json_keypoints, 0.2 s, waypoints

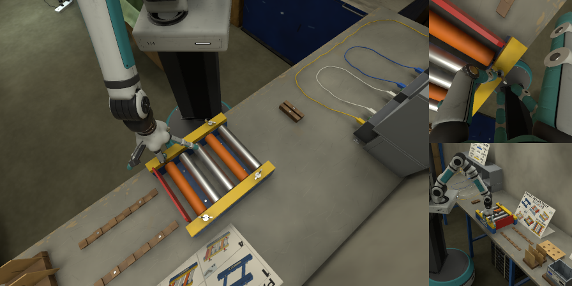R 499 12 110, 0 0 -100, -93 -37 0, 40, tips 0 -24 144, 113 -37 129, 18 24 147, -17 24 147, -111 -36 131. Camera 759 256 721, -43 -10 -90, -9 99 -7
{"arm": {"points": [498.9, 11.9, 229.8, 526.7, 23.0, 109.8, 471.4, 0.7, 109.7], "thumb": [0.0, -23.9, 143.6], "index": [113.0, -36.6, 129.1], "middle": [17.5, 23.9, 146.6], "ring": [-17.3, 24.4, 146.7], "little": [-111.2, -36.0, 130.8]}}

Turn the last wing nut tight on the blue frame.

{"arm": {"points": [510.8, -6.9, 228.7, 541.0, 5.4, 108.8, 481.3, -18.8, 108.6], "thumb": [0.0, -31.3, 146.7], "index": [112.4, -36.7, 129.1], "middle": [17.5, 24.0, 146.5], "ring": [-17.4, 24.4, 146.6], "little": [-113.1, -36.6, 128.9]}}
